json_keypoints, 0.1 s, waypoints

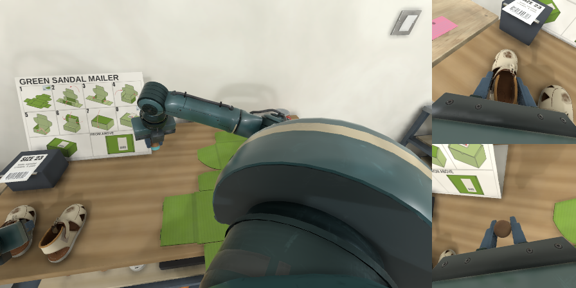R 497 -411 112, 41 -19 -89, -54 -84 -7, 27. L 629 -44 29, 68 -36 -64, -47 -88 -1, 47. Base. Head -60 38. Camera 72 -75 496, 40 -68 -61, -86 -50 0
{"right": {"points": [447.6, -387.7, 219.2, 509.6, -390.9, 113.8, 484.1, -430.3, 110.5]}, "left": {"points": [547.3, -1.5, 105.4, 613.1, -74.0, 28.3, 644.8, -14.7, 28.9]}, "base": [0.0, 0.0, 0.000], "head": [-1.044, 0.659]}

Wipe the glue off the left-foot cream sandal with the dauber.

{"right": {"points": [473.0, -349.3, 220.1, 529.0, -354.9, 113.6, 520.5, -373.3, 112.0]}, "left": {"points": [547.3, -0.6, 104.1, 614.8, -68.9, 26.6, 642.1, -17.7, 27.0]}, "base": [-0.1, -0.3, -0.001], "head": [-1.028, 0.659]}
